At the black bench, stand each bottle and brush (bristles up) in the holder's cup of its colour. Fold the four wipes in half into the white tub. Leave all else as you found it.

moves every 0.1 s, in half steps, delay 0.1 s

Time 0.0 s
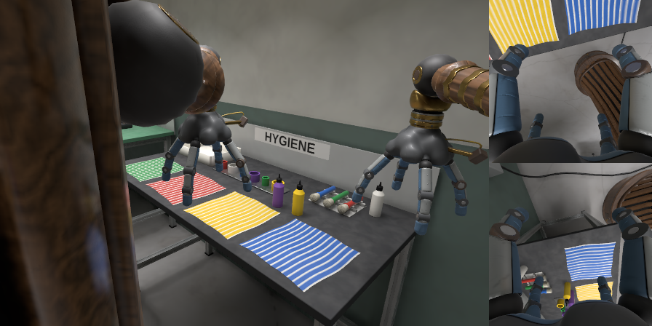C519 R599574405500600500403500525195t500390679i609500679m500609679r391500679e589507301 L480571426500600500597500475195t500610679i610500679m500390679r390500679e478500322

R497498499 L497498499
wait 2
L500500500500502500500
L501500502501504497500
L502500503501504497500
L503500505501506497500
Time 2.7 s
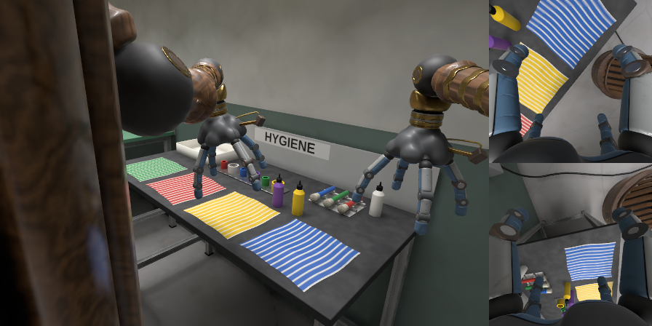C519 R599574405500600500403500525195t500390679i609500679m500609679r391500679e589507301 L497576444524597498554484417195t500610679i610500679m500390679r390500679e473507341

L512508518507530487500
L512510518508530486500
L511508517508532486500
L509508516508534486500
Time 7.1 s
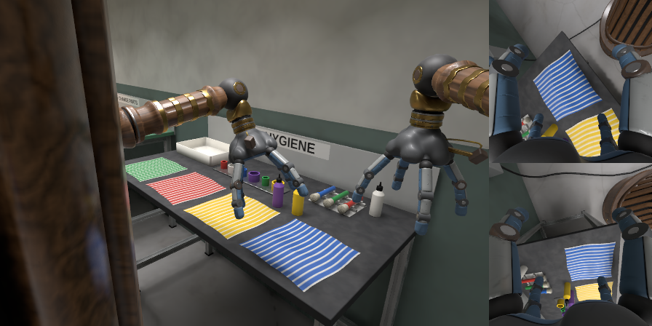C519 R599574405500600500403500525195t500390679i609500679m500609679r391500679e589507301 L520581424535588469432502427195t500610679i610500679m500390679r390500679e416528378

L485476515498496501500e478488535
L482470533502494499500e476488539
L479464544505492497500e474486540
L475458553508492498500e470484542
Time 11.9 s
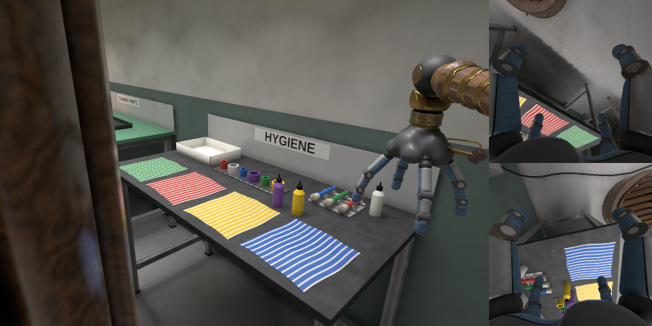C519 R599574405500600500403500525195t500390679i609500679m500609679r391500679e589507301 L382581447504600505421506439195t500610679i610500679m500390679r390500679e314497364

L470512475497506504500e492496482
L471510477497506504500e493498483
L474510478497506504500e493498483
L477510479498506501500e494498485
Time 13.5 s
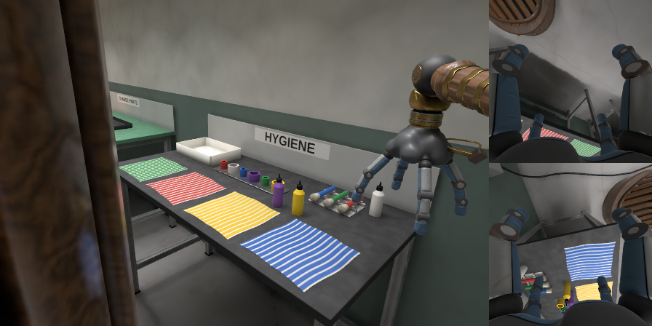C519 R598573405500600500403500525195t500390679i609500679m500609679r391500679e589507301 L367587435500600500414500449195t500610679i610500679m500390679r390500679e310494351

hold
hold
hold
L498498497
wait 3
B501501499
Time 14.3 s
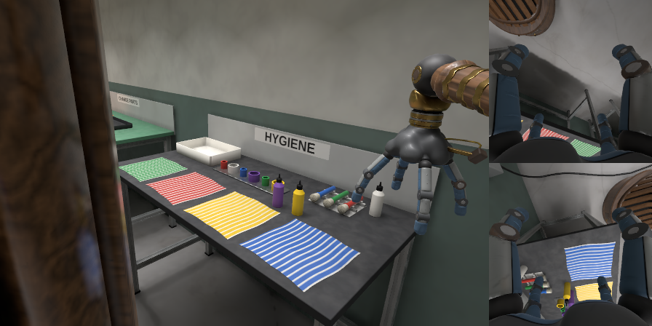C519 R598573405500600500403500525195t500390679i609500679m500609679r391500679e589507301 L367587434500600500414500449195t500610679i610500679m500390679r390500679e309494350

B504505496
B509512492
B514518488
B518523485
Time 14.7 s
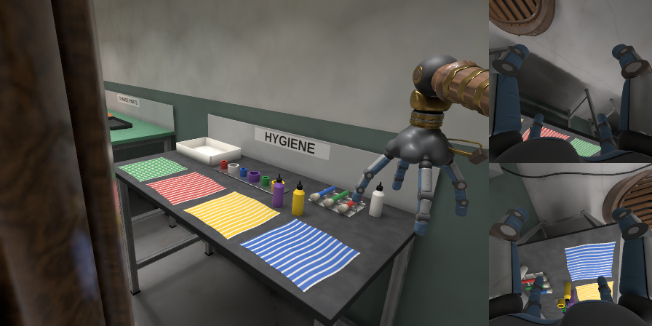C519 R599574404500600500403500526195t500390679i609500679m500609679r391500679e587507302 L367587437500600500413500450195t500610679i610500679m500390679r390500679e308494355

B522529481
L497500499 B526534477
B530538473
B533542471
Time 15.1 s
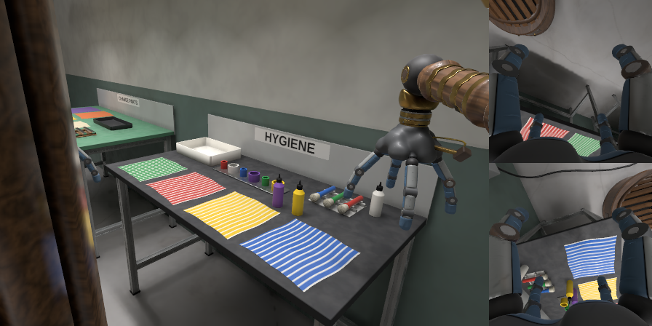C519 R595574408500600500405500530195t500390679i609500679m500609679r391500679e577507306 L366587452500600500411500454195t500610679i610500679m500390679r390500679e302494375

B536546469
B539548466
B541551464
B543553463
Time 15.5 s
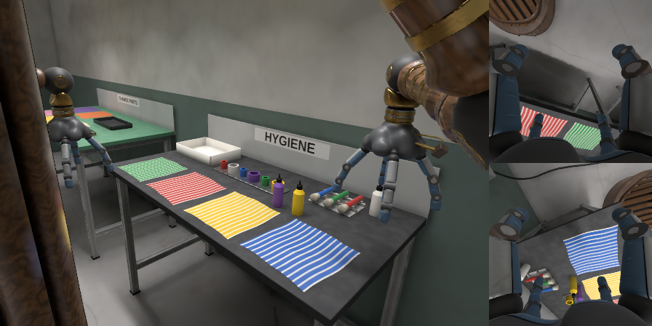C519 R588573415500600500409500540195t500390679i609500679m500609679r391500679e562507314 L365587482500600500407500464195t500610679i610500679m500390679r390500679e294494410

B544554463
B544555462
B544555462
B544554462
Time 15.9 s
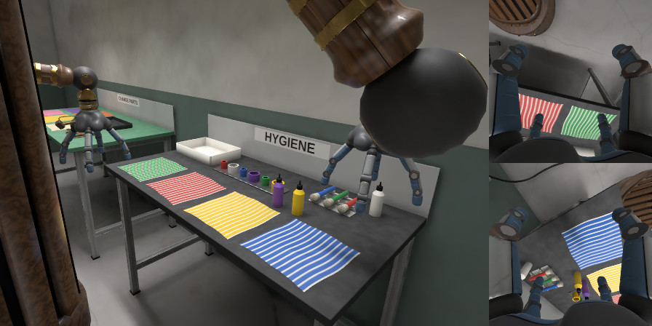C519 R582573423500600500414500551195t500390679i609500679m500609679r391500679e544507326 L368587516500600500403500475195t500610679i610500679m500390679r390500679e290494452

B543553463
B541551464
B539549466
B536546468
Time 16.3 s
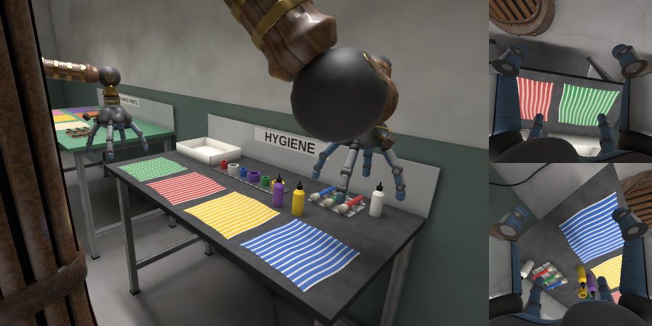C519 R577573432500600500420500560195t500390679i609500679m500609679r391500679e528507340 L375587549500600500401500486195t500610679i610500679m500390679r390500679e290494494

B533542471
B530538474
B527533477
B523528480
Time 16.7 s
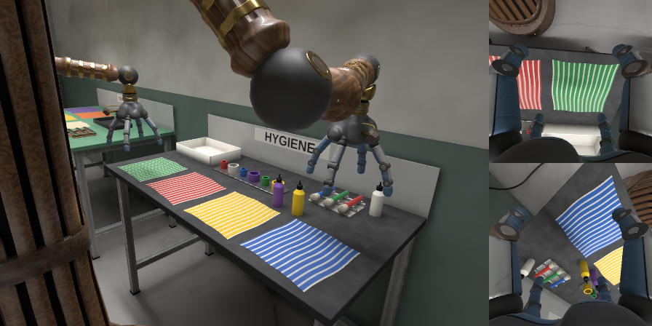C519 R574573440500600500426500567195t500390679i609500679m500609679r391500679e517507352 L383587574500600500400500495195t500610679i610500679m500390679r390500679e293494527

B518523484
B513518488
B509512491
B505506495
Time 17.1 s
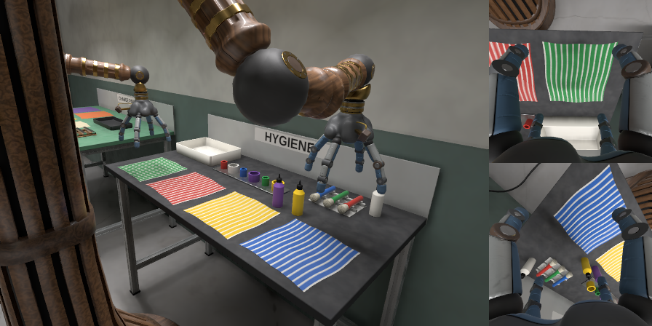C519 R573573444500600500430500571195t500390679i609500679m500609679r391500679e511507359 L390588588500600500400500501195t500610679i610500679m500390679r390500679e297494545

hold
hold
hold
hold
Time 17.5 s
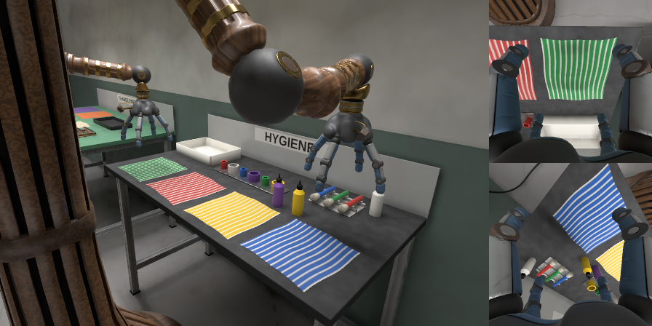C519 R573573444500600500430500572195t500390679i609500679m500609679r391500679e510507360 L391587590500600500400500501195t500610679i610500679m500390679r390500679e298494548

hold
hold
hold
hold
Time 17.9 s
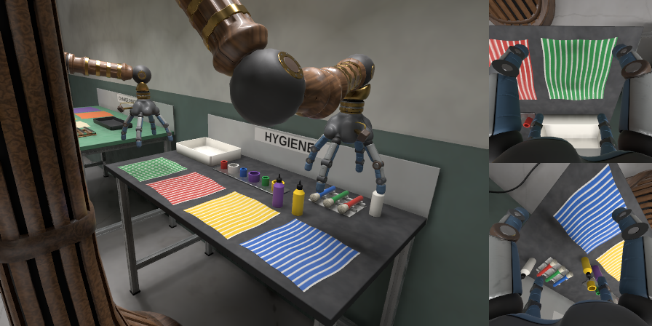C519 R573574444500600500430500572195t500390679i609500679m500609679r391500679e511507360 L391587590500600500400500501195t500610679i610500679m500390679r390500679e298494548

hold
hold
R499498498 L499498498
Re505504502 Le502506503
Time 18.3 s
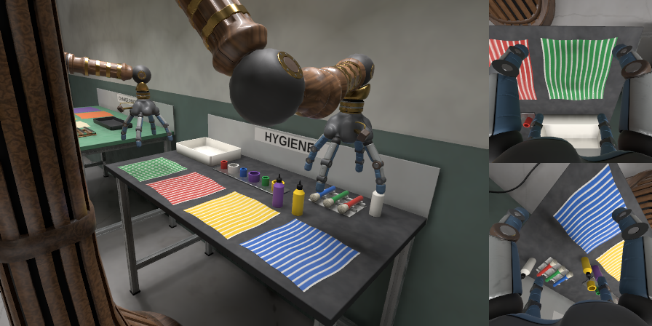C519 R573573444500600500430500572195t500390679i609500679m500609679r391500679e511507360 L391587590500600500400500501195t500610679i610500679m500390679r390500679e298494548

hold
Re505512502 Le498512505
Re507516501 Le497514506
R497498499e509520500 Le497518506
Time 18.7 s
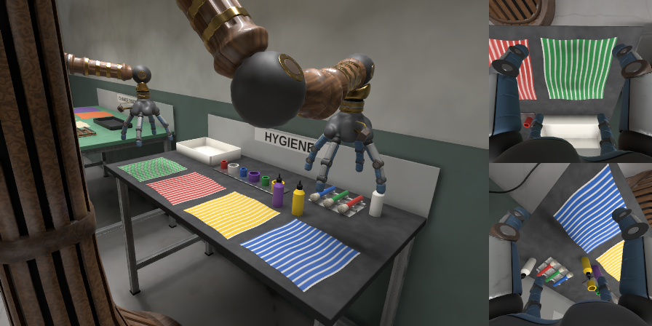C519 R573573444500600500430500572195t500390679i609500679m500609679r391500679e511509360 L391587590500600500400500502195t500610679i610500679m500390679r390500679e297495548

Re509520500 Le497518506
Re512522500 Le497522506
Re513524499 Le497524506
Re513526499 L499496498e498526508
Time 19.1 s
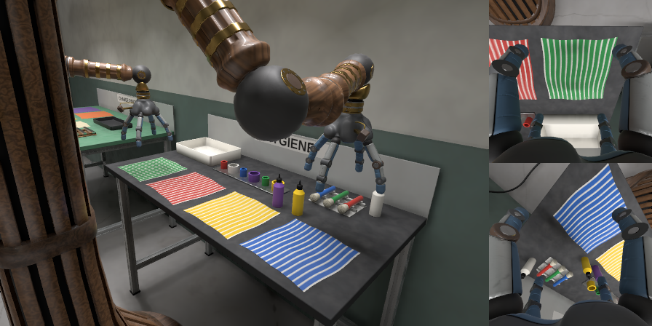C519 R573573444500600500430500572195t500390679i609500679m500609679r391500679e513514360 L391587590500600500400500501195t500610679i610500679m500390679r390500679e296499549

Re513528499 Le496526509
Re514528501 Le497528511
Re516528500 Le497528511
Re516528500 Le497528511
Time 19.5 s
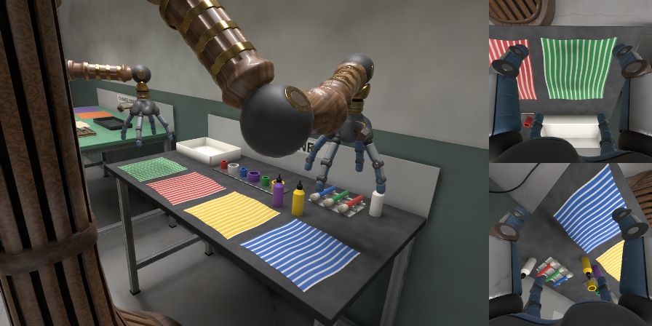C519 R573573444500600500430500572195t500390679i609500679m500609679r391500679e515520359 L391587590500600500400500501195t500610679i610500679m500390679r390500679e295505550

Re517528502 Le499530510
R499498498e517528502 Le499530510
Re517528502 L499500498e500528512
Re517528502 Le500528512
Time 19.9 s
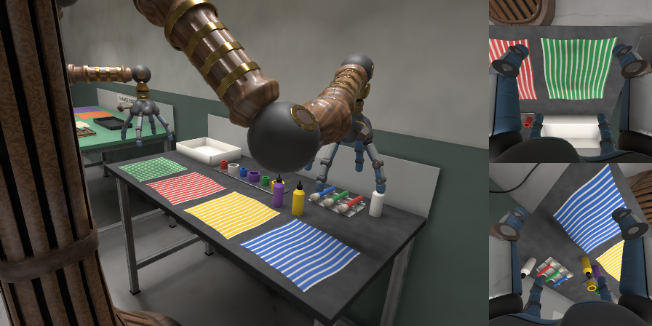C519 R573573444500600500430500572195t500390679i609500679m500609679r391500679e518526358 L391587590500600500400500501195t500610679i610500679m500390679r390500679e293512552

Re517528502 Le500528512
Re518526504 Le500528512
Re518526504 Le500528512
Re518526504 Le501528513
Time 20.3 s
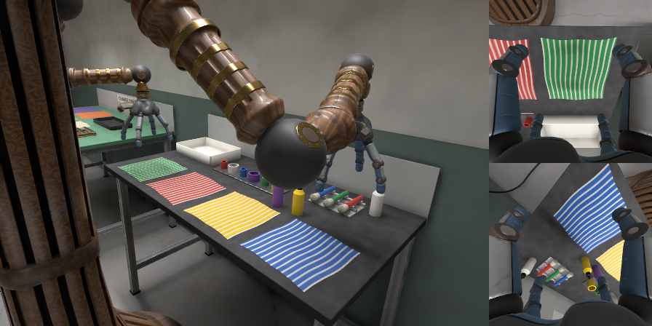C519 R573573444500600500430500571195t500390679i609500679m500609679r391500679e521532358 L391587590500600500400500501195t500610679i610500679m500390679r390500679e293518554

Re518526504 Le501528513
Re516524505 Le502526512
R499500498e514520504 L499500498e502522512
Re511514503 Le503518510
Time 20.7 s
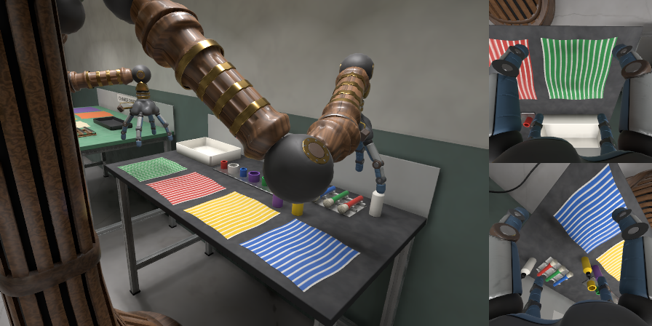C519 R573573444500600500430500572195t500390679i609500679m500609679r391500679e524538359 L391587590500600500400500501195t500610679i610500679m500390679r390500679e292524556

Re511512503 Le502514508
Re509510504 L497502499e502512508
Le501510506
R497500499
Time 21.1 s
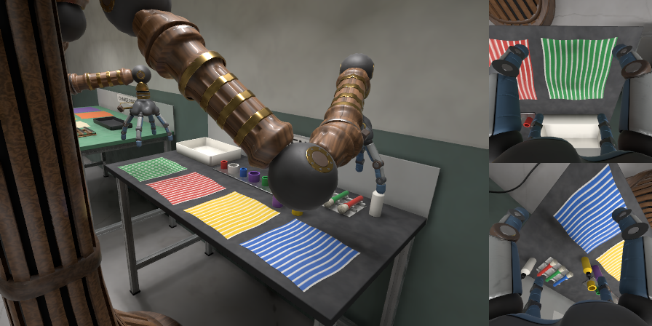C519 R573573444500600500430500572195t500390679i609500679m500609679r391500679e526541359 L391587590500600500400500501195t500610679i610500679m500390679r390500679e292527558

hold
hold
hold
R500502504500502500500t500503500i498500500m500498500r502500500e510492501
R501502511500504500500t500508500i492500500m500492500r508500500e518482499
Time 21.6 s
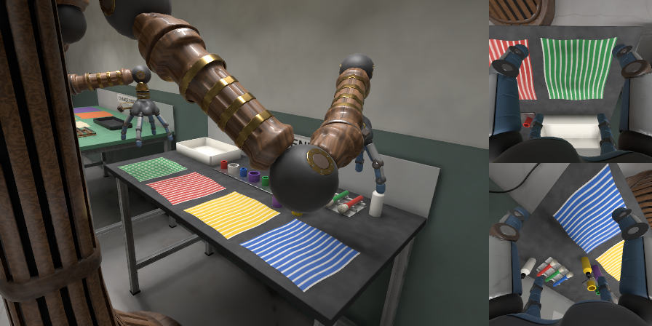C519 R573573444500600500430500572195t500390679i609500679m500609679r391500679e527542359 L391587590500600500400500501195t500610679i610500679m500390679r390500679e292527558

R502502520500506500500t500512500i488500500m500488500r512500500e523474501
R503502526500508500500t500510500i489500500m500489500r511500500e529466502
R502502533500512500500t500507500i489500500m500489500r511500500e532464508
R504502539502514499500t500505500i489500500m500489500r511500500e535462513
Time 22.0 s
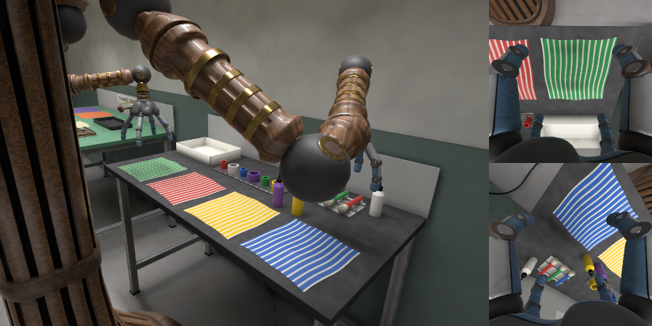C519 R573574448500600499433500575175t500403679i597500679m500597679r403500679e531536359 L391587590500600500400500501195t500610679i610500679m500390679r390500679e292528558

R504504541502512499500t500505500i489500500m500489500r511500500e535462517
R504504541500512500500t500506500i489500500m500489500r511500500e534464520
R502502540500514500500t500507500i489500500m500489500r511500500e535462522
R503502542502514499500t500508500i489500500m500489500r511500500e533460523
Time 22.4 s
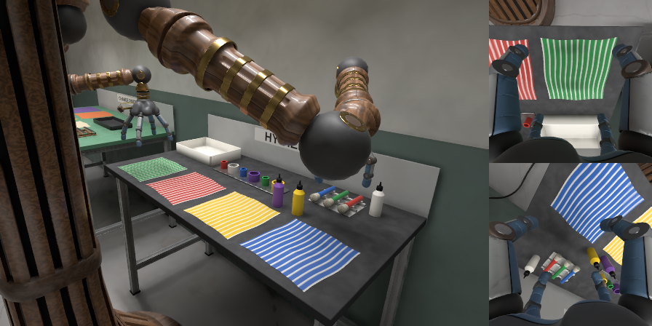C519 R575575458500600499441501581154t500410679i584500679m500584679r416500679e539528363 L391587590500600500400500501195t500610679i610500679m500390679r390500679e292528558

R504504541503514501500t500509500i489500500m500489500r511500500e531460524
R504504541503514501500t500509500i489500500m500489500r511500500e531460526
R504502541502512499500t500509500i488500500m500488500r512500500e529464532
R504502541502512499500t500509500i488500500m500488500r512500500e522478536
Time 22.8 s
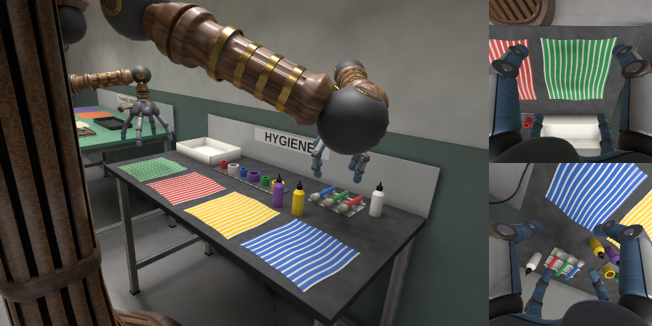C519 R576576466499600500450500586133t500420679i572500679m500572679r428500679e546519368 L391587590500600500400500501195t500610679i610500679m500390679r390500679e292528558

R504504539502514499500t500509500i488500500m500488500r512500500
R502504540500514500500t500511500i487500500m500487500r513500500
R503502542500514500500t500512500i487500500m500487500r513500500
R504502541502514499500t500512500i487500500m500487500r513500500
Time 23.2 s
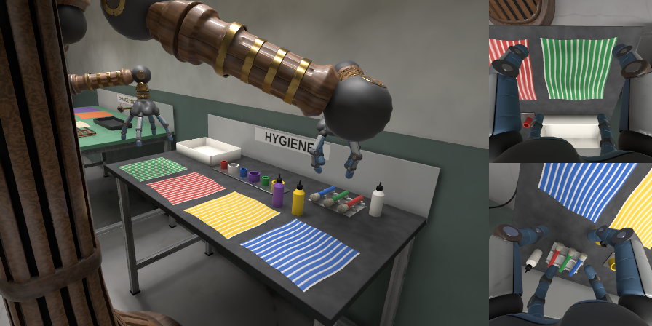C519 R577577477500600500460500592102t500433679i555500679m500555679r445500679e550516376 L391587590500600500400500501195t500610679i610500679m500390679r390500679e292528558

R504504541502512499500t500513500i489500500m500489500r511500500
R504504541502512499500t500513499i494500499m500494499r506500499
R504504541500514500500t500513499i496500499m500496499r504500499
R504504541500514500500t500503499i493500498m500493498r507500498
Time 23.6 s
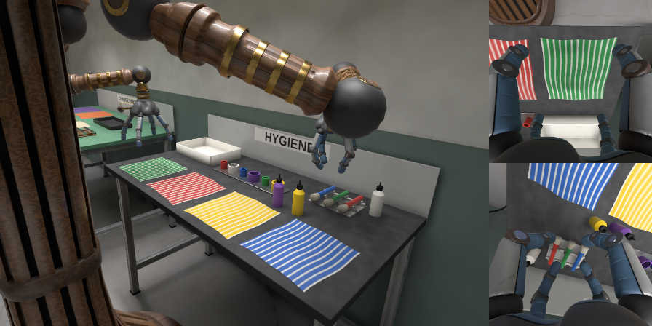C519 R578578486500600500470500595072t500450679i542500679m500542679r458500679e552518386 L391587590500600500400500501195t500610679i610500679m500390679r390500679e292528558

R504504541501514497500t500510496i480500493m500480493r520500493
R504506539501512497500t500504501i500500501m500500501r500500501e507496542
R504508539502512499500t500501501
R505512538502512499500i507500502m500507502r493500502
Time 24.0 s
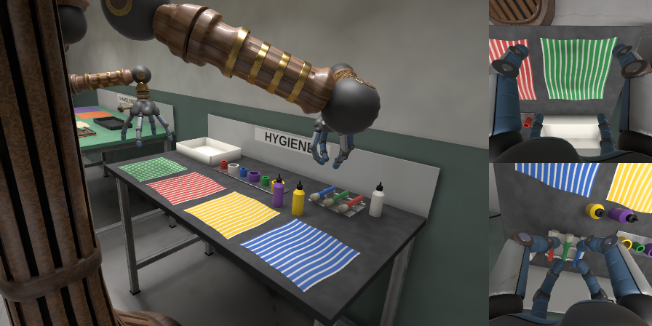C519 R579580496500600500480500598049t500461677i530500676m500530676r470500676e554518395 L391587590500600500400500501195t500610679i610500679m500390679r390500679e292528558

R504516537500512500500t500500501i505500501m500505501r496500501
R504518537500512500500
R505522534502510499500
R506524531502508499500t500501500i501500500m500501500
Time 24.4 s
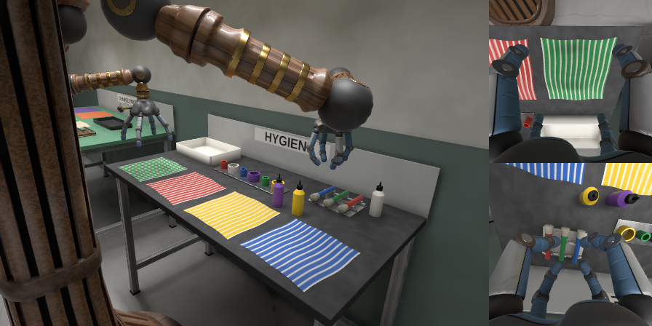C519 R581583505499600499489501599060t500459679i539500679m500539679r462500679e554519404 L391587590500600500400500501195t500610679i610500679m500390679r390500679e292528558

R507526528502508499500r499500500
R506528527501508497500
R505532525501506497500
R505534525502506499500
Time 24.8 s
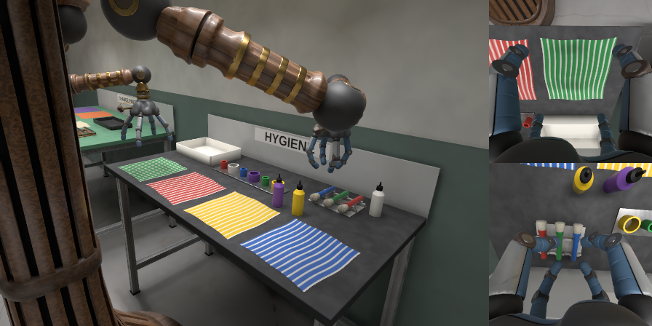C519 R582589512500600500495500600060t500460679i540500679m500540679r461500679e553521411 L391587590500600500400500501195t500610679i610500679m500390679r390500679e292528558

R505534525500506500500e496502534
R505530522500506500500e496502534
R506526519502506499500e488518532
R504522516502506499500e487520526
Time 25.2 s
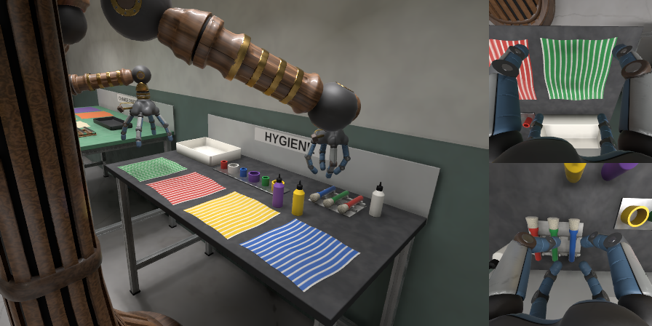C519 R584597518499600499500501600060t500460679i540500679m500540679r460500679e552522418 L391587590500600500400500501195t500610679i610500679m500390679r390500679e292528558

R501516511
R501510506
R499506503
hold
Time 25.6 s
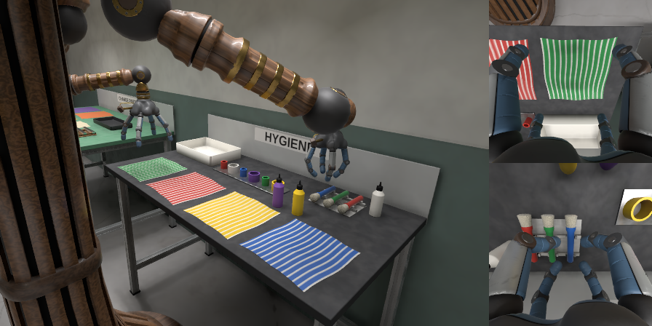C519 R584601521500600500503500600060t500460679i540500679m500540679r460500679e550525422 L391587590500600500400500501195t500610679i610500679m500390679r390500679e292528558

R501498497
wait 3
R498498497
hold
R500498496
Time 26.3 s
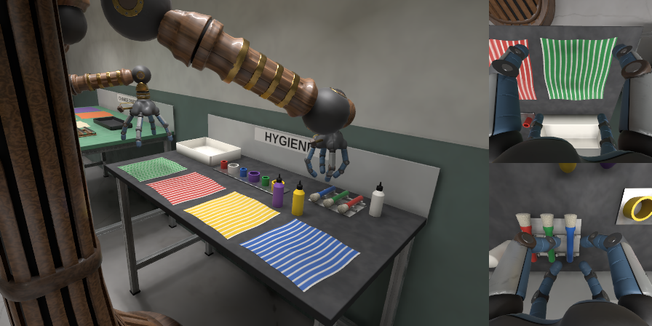C519 R584601521500600500503500600060t500460679i540500679m500540679r460500679e550525422 L391587590500600500400500501195t500610679i610500679m500390679r390500679e292528558

hold
hold
hold
R499504498500502500500
R498512497
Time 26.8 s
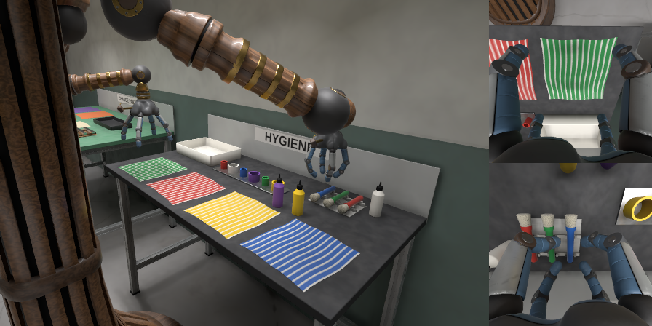C519 R584601521500600500503500600060t500460679i540500679m500540679r460500679e550525422 L391587590500600500400500501195t500610679i610500679m500390679r390500679e292528558

R498520497
R501526497
R501534497
R499542498
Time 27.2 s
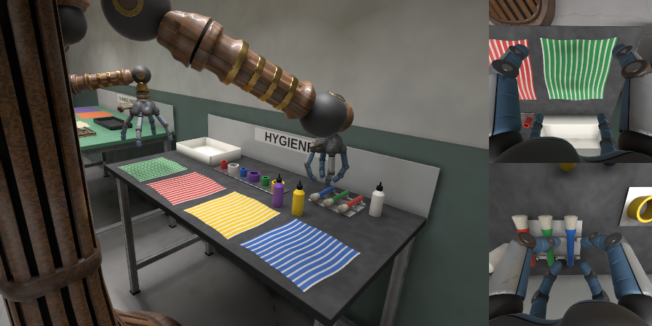C519 R584606521500600500503500600060t500460679i540500679m500540679r460500679e549527423 L391587590500600500400500501195t500610679i610500679m500390679r390500679e292528558

R499544498
R501542497
R500536496
R498530497
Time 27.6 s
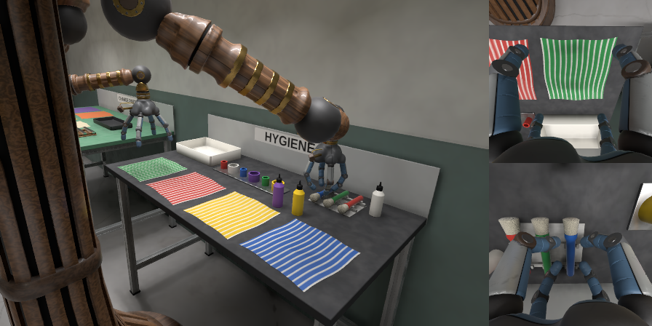C519 R585616521500600500503500600060t500460679i540500679m500540679r460500679e546531424 L391587590500600500400500501195t500610679i610500679m500390679r390500679e292528558

R499522498
R499514498e499498510
R501508497
R501500497
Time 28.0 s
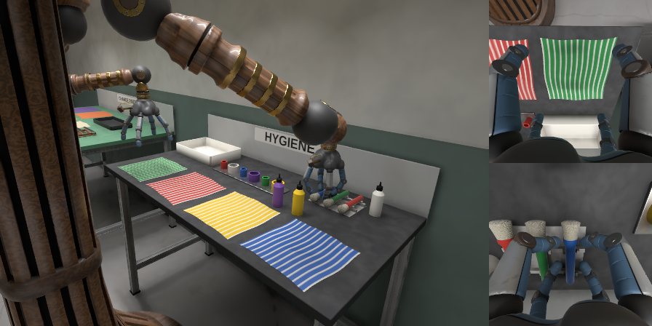C519 R584621521500600500503500600060t500460679i540500679m500540679r460500679e545532425 L391587590500600500400500501195t500610679i610500679m500390679r390500679e292528558

hold
hold
Rt500504500i497500500m500497500r503500500
Rt500506500i495500500m500495500r505500500
Rt500506500r505500500
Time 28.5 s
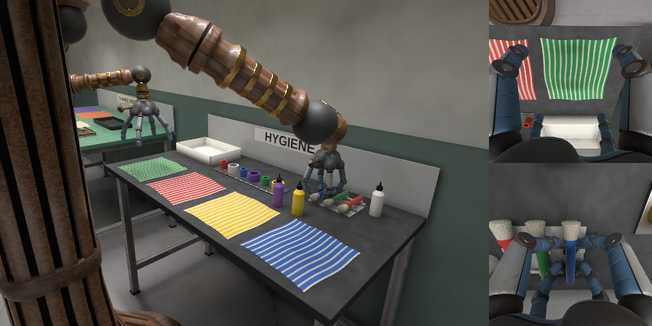C519 R584621521500600500503500600058t500461679i539500679m500539679r461500679e545532425 L391587590500600500400500501195t500610679i610500679m500390679r390500679e292528558

Rt500506500i495500500m500495500r505500500
Rt500506500i495500500m500495500r505500500
Rt500506500i495500500m500495500r505500500
Rt500506500i495500500m500495500r505500500
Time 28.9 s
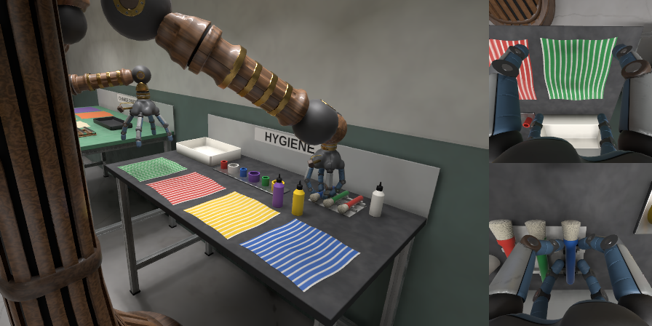C519 R585621521500600500503500600044t500470679i533500679m500533679r467500679e545532425 L391587590500600500400500501195t500610679i610500679m500390679r390500679e292528558

Rt500506500i495500500m500495500r506500500
Rt500506500i495500500m500495500r506500500
Rt500501499i494500500m500495500r506500500
Ri494499500m500499500r506500500
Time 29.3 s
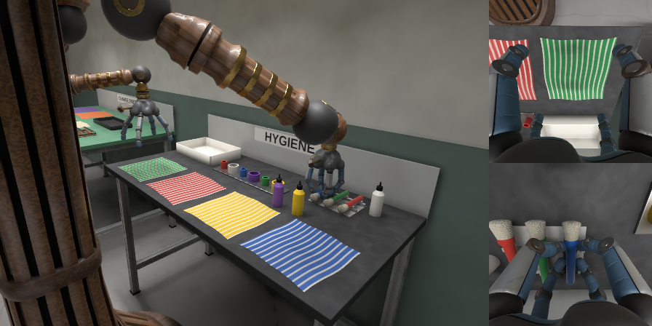C519 R585621521500600500503500600033t500476680i529501679m500528679r473500679e545532425 L391587590500600500400500501195t500610679i610500679m500390679r390500679e292528558

Rt500506498i495499498m500495498r505500498
Rt500512495i488499493m499487493r512501493
Rt500517492i480499489m499479489r519501489
Rt500517491i478497487m498477487r520502488
